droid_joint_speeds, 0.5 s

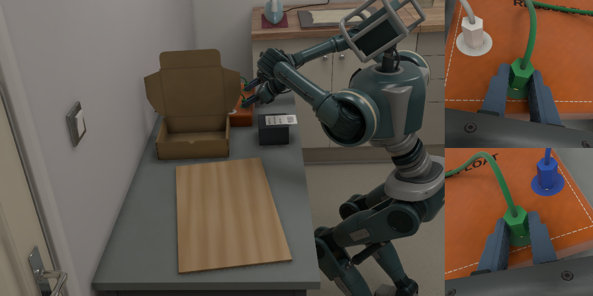R joints 103 31 -114 84 -124 26 57, 678 -86 870, 75 38 -53, 45 -89 0, 21. L joints 118 1 -128 93 -117 78 122, 582 56 870, 77 35 -53, 42 -91 0, 22. Torso joints 229. Base. Camera -611 1536 1730, 59 -65 -49, -76 -64 -7

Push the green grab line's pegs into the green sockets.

[0.00, 0.03, 0.03, 0.05, -0.07, 0.01, 0.03, 1.00, 0.06, -0.01, 0.02, 0.04, -0.02, 0.06, 0.02, 1.00, 0.003, 0.000, 0.000, 0.000]
